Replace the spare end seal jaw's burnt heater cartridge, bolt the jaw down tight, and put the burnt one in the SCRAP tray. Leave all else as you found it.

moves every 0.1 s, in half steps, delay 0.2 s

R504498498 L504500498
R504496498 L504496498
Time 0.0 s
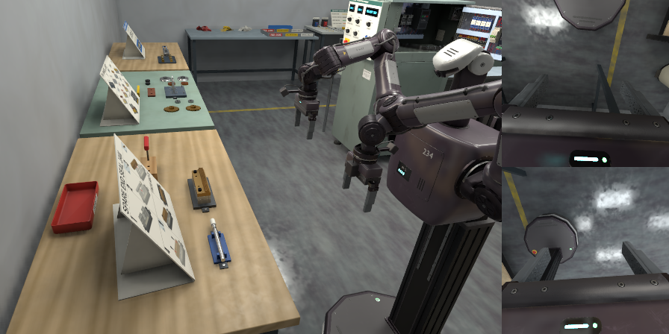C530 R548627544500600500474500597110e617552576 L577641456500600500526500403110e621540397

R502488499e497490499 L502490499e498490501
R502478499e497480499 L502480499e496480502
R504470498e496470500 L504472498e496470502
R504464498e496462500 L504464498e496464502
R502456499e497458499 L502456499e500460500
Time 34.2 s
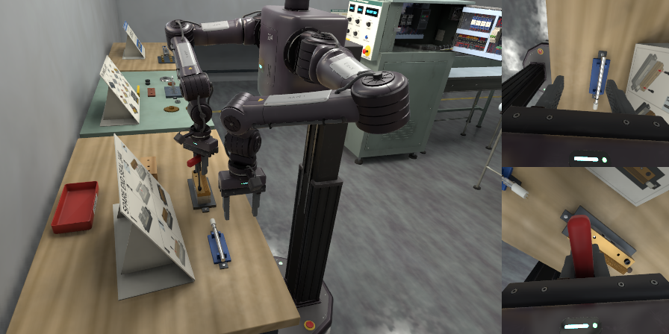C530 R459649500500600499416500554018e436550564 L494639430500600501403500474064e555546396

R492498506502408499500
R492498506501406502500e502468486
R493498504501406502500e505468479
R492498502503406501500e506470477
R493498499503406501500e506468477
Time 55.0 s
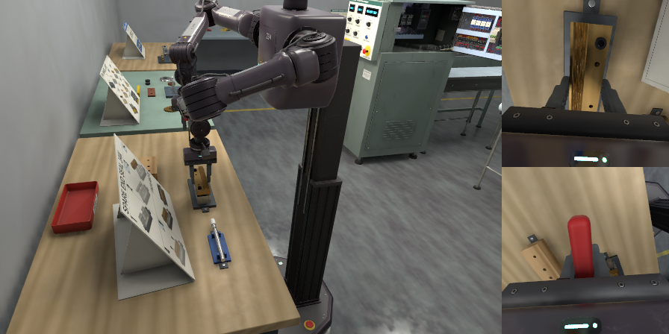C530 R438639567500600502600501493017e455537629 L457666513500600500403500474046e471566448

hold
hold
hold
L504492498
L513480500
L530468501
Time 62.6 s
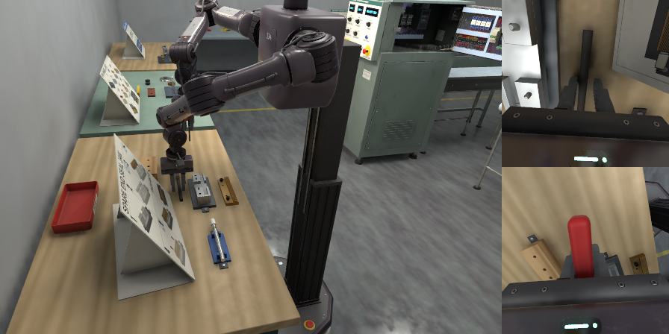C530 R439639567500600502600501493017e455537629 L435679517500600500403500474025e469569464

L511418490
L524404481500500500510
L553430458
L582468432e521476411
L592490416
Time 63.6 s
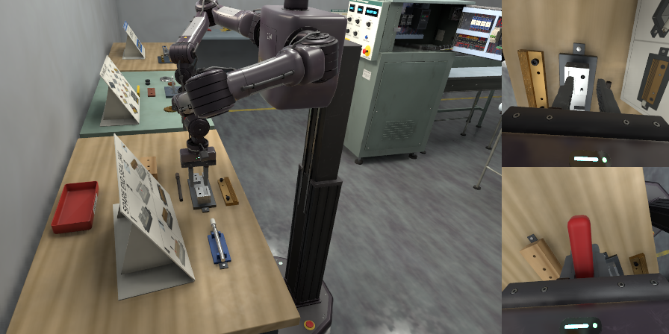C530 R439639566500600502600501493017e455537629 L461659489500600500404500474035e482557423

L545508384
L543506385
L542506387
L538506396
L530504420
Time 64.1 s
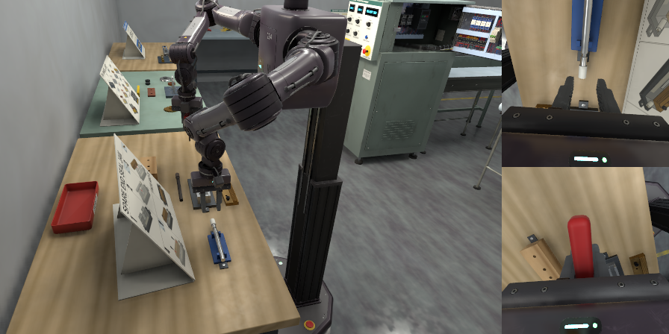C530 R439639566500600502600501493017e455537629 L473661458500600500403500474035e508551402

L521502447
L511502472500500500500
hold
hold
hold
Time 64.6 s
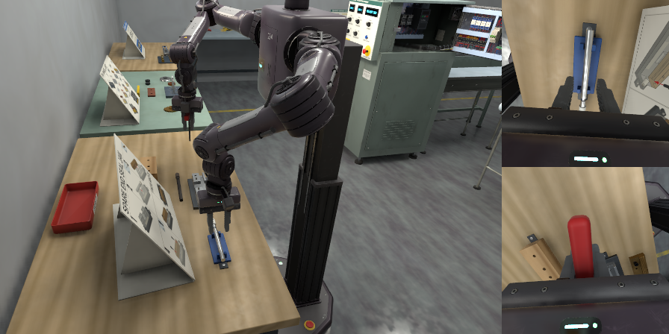C530 R439639566499600502600501493017e455537629 L479662441500600500403500474035e521550397

hold
hold
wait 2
L501498502
L499498503
hold
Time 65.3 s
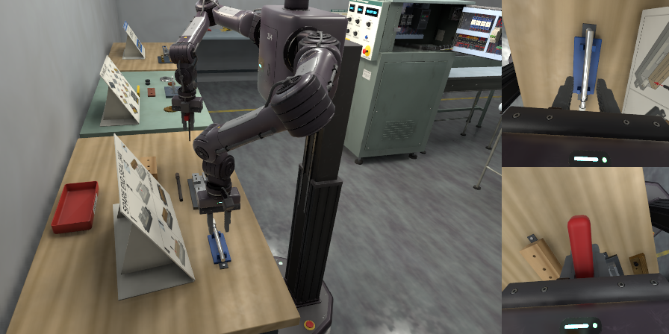C530 R439639566499600502600501493017e455537629 L479662441500600500403500474035e521550397

hold
hold
L503524501
L503550501
L502554499
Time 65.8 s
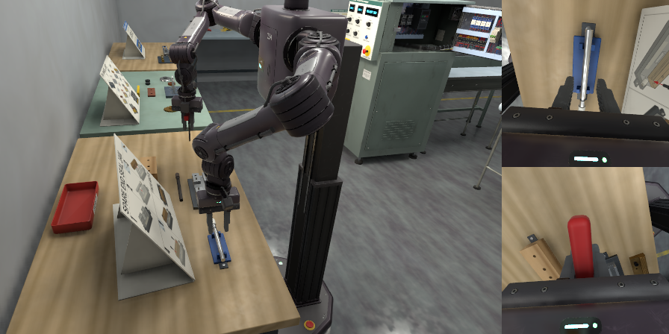C530 R439639566499600502600501493017e455537629 L478664442500600500403500474035e520551398

L502546499
L502526499
L503506501
hold
L503498501500500500466
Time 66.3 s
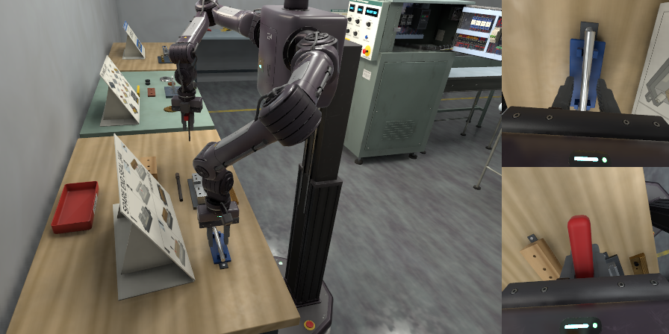C530 R438639566500600502600501493017e455537629 L478674442500600500403500474035e516556399

hold
hold
hold
hold
hold
hold
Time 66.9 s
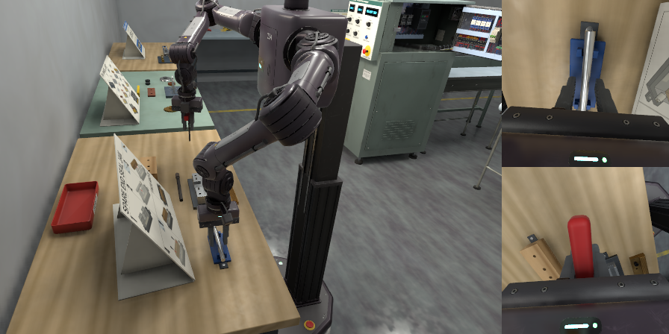C530 R439639566500600502600501493017e455537629 L478674442500600500403500474015e516556399

hold
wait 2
L503476501
L500456504
L494450528
L487454555e461488511
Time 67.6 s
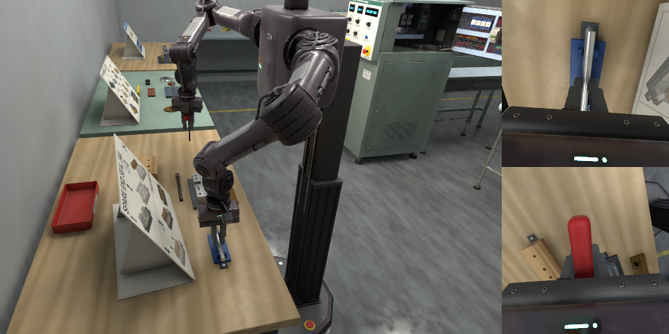C530 R438639566500600502600501493017e455537629 L478671442500600500403500474012e518554398

L478472582e427500528
L471492604e404518546
L470502614e400528559
L470502611e405528570
L473500612e414528574
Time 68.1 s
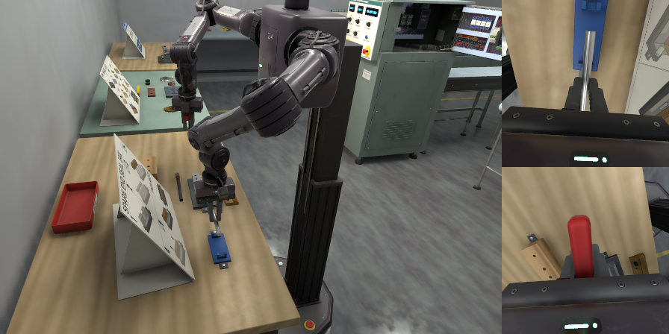C530 R439639566499600502600501493017e455537629 L473664462500600500403500474012e499556408

L473500612e420526582
L472502610
L472502610
L473500607
L475500597
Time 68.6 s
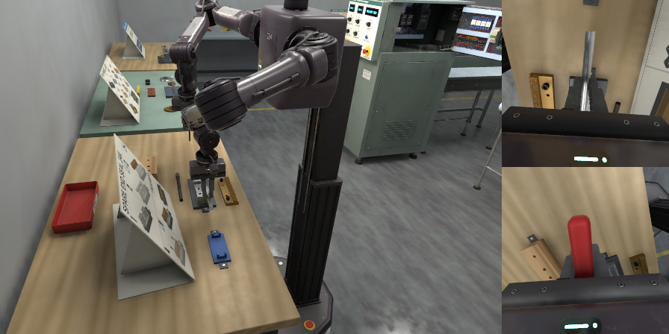C530 R439639567499600502600501493017e455537629 L464665493500600500403500474012e478564432

L481500574e472508570
L488500548
L496498522
R503498496500500500500 L502498504
hold
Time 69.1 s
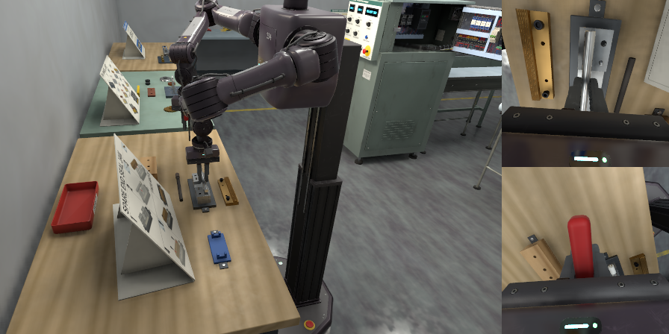C530 R438639567500600502600501493017e455536629 L459665515501600500403500474012e471566448

hold
hold
hold
L502508499
L503518496
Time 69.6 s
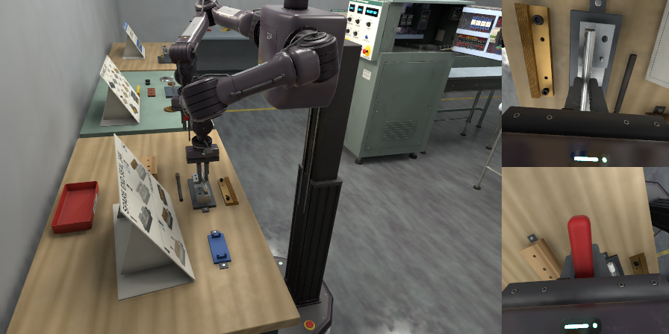C530 R438639566500600502600500493017e455537629 L459665514500600500403500474012e471566448

L503520496
L502518499
L503514501
L504510498
L503506496
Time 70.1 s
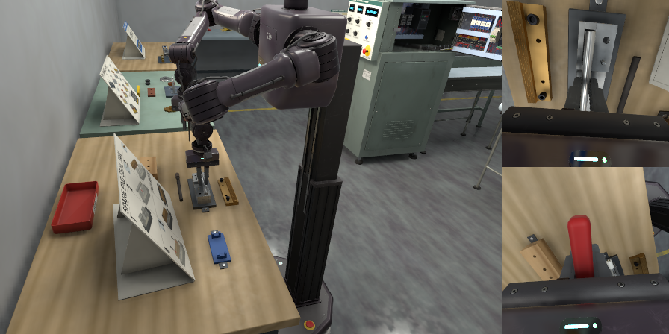C530 R438639566500600502600500493017e455537629 L459670514500600500403500474012e472569449

L504502494
hold
hold
hold
L504500498501500502514
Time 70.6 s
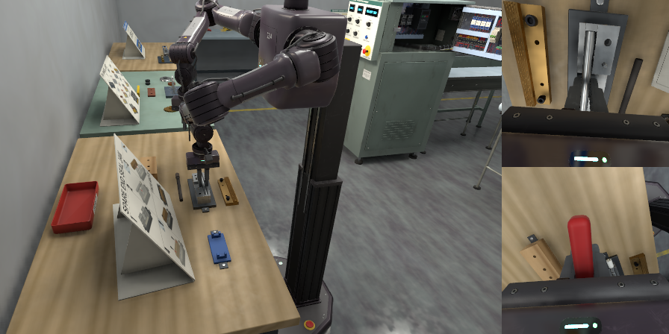C530 R438639567500600502600500493017e455537629 L459671514500600500403500474012e472570449

hold
hold
hold
hold
hold
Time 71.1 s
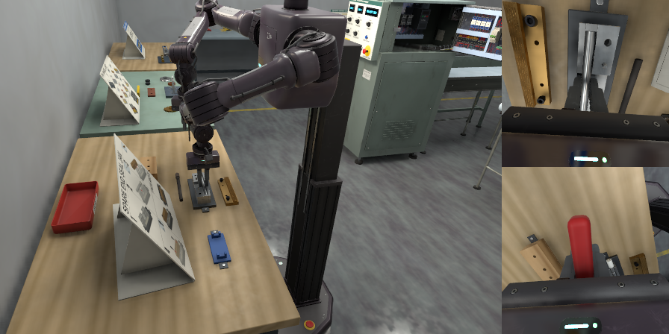C530 R438639567500600502600500493017e455537629 L459671514500600500403500474014e472570449

L502496499
L500478500
L504458500
L529452504
L555456506500500500540
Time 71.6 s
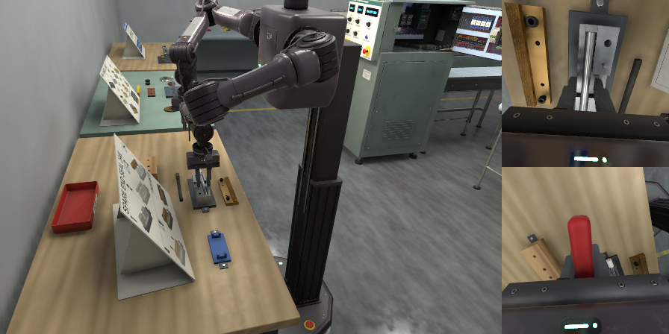C530 R438639566500600502600500493017e455537629 L459668514500600500403500474026e472568448

L578480508500500500540e497494499
L589504509500500500540e491488513
L575510507500500500540e493494517
L551506504500500500530
L526504503
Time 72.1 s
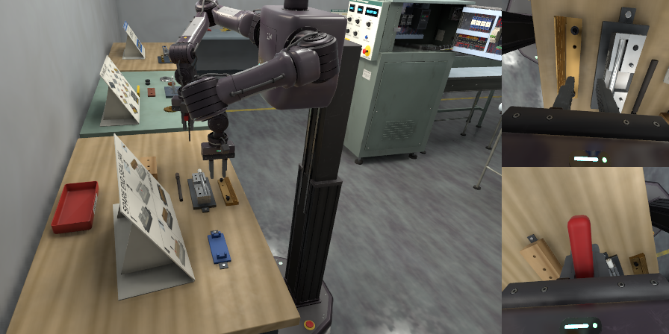C530 R439639566500600502600501493017e455537629 L476663516500600500403500474047e471565449

L508502498
R504498498
hold
hold
hold
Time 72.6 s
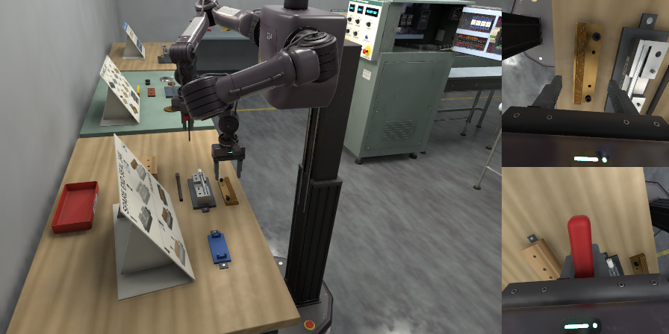C530 R438639566500600502600500493017e455537629 L481663516500600500403500474070e471566449

hold
hold
L504500498
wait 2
L503498496
hold
L502502499
L502516499
L502534499
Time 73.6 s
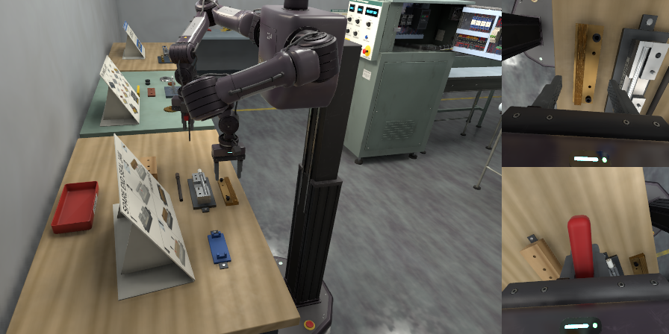C530 R439639567500600502600500493017e455537629 L481663516500600500404500474070e471567449

L502550499500500500500
L502556499
L504550498
L504536498
L502518499
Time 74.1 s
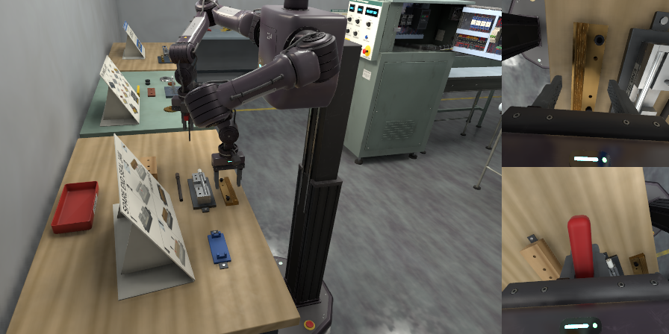C530 R438639567500600502600500493017e455537629 L481675516500600500404500474070e473573451

hold
hold
L502498499500500500460
L501498497500500500460
L502498499500500500460
L504498498
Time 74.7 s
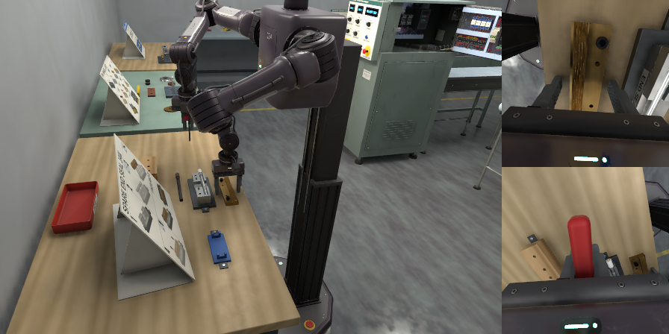C530 R439639567500600502600500493017e455537629 L481679516500600500404500474070e474575451

hold
L504500498500500500460
L502500499500500500490
L502500499500500500490
L502500499500500500490
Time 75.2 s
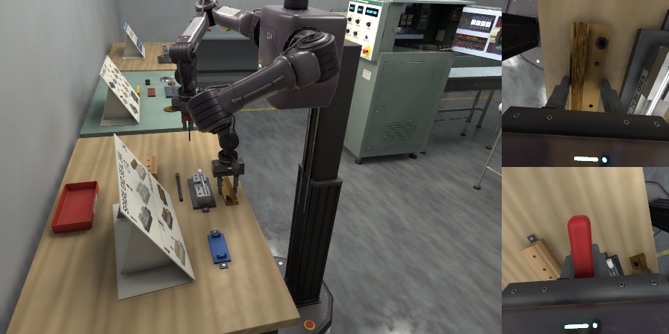C530 R439639567500600502600500493017e455537629 L481679516500600500404500474046e474575451

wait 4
L502478499
L502452499e490472494
L500428500e487458491
L495414498e487456488
L469432496e491462487
L437462491e493466490
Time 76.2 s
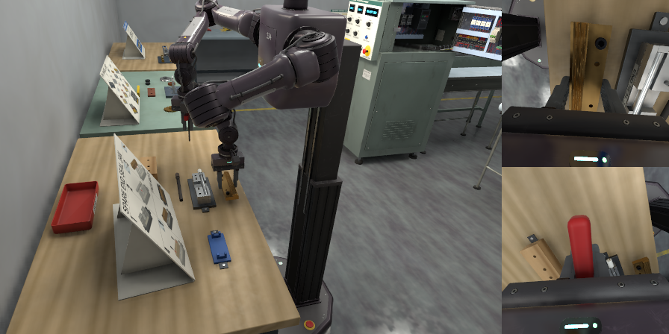C530 R438639567500600502600500493017e455537629 L480668516500600500404500474046e471568449

L417484490e495476494
L414494489e496484500
L430496490e496488504
L454496494e496492506
L480494496e499498503
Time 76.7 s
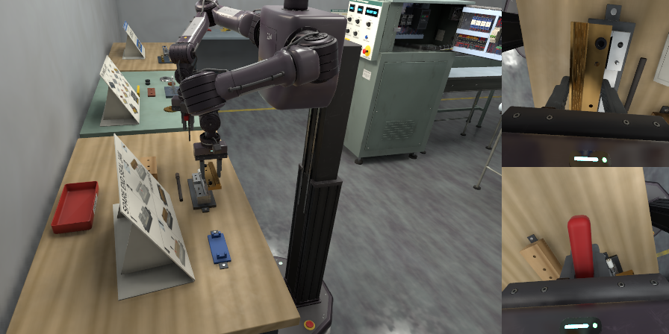C530 R438639566500600502600500493017e455537629 L461662514501600500404501474046e470562448

Le499496503
L504494498
hold
L502494499
hold
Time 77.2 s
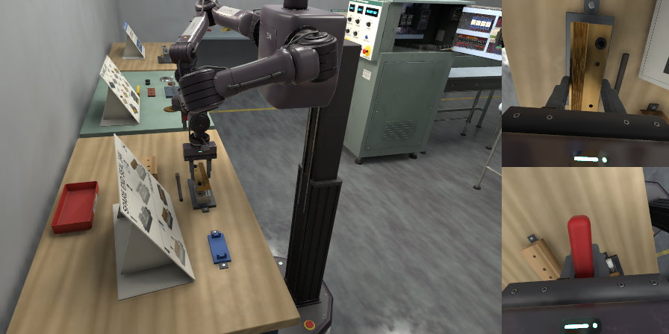C530 R439639567500600502600501493017e455536629 L457662513500600500403500474046e470562448

hold
hold
hold
L504502498
L504512498
L504512498
